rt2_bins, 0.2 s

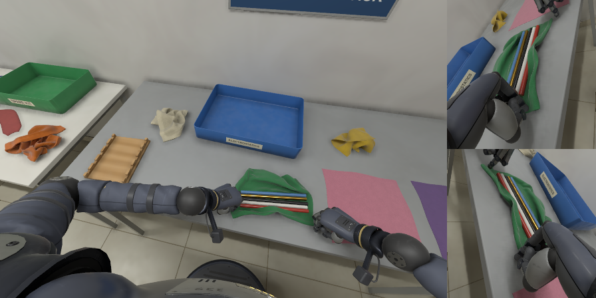R 330 -261 16, 7 6 -100, 70 71 9, 0, tips 21 44 80, 17 47 124, 6 43 74, -10 40 66, -22 39 60. L 349 21 14, 5 -7 -100, -63 77 -8, 0, tips 21 -44 80, 17 -47 124, 6 -43 74, -10 -40 67, -22 -39 60. Base. Head 10 52. Camera 124 13 642, 60 11 -79, 17 -98 0

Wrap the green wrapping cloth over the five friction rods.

0 125 127 128 128 128 128 255 128 128 128 128 128 128 128 128 128 128 128 128 128 128 128 124 129 128 128 128 128 255 128 128 128 128 128 128 128 128 128 128 128 128 128 128 128 128 128 128 128 128
